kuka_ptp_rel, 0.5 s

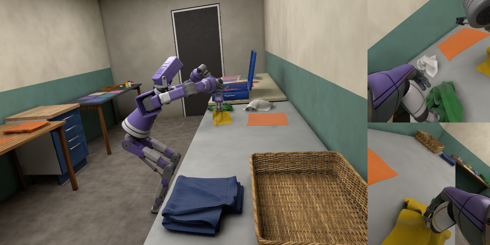R joints 142 -6 -105 53 -92 115 -42, 597 -8 90, -1 1 -100, 6 -100 -1, 0, tips 17 44 122, 21 58 125, 4 59 124, -13 56 121. L joints 121 65 -49 111 74 -96 39, 533 296 194, 0 0 -100, -100 -1 0, 59, tips 15 -10 125, 21 -84 125, 4 -84 125, -13 -85 122. Torso joints 253. Base. Camera 798 -1996 608, -24 93 -28, 97 21 -12

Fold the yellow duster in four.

R: PTP_REL {A1 7.23, A2 1.77, A3 0.41, A4 1.25, A5 0.84, A6 0.40, A7 -9.51}
L: PTP_REL {A1 0.20, A2 -0.08, A3 0.07, A4 -0.09, A5 0.06, A6 -0.19, A7 -0.04}
L: GRIP(59.4)
SET_torso({t1 -1.2})
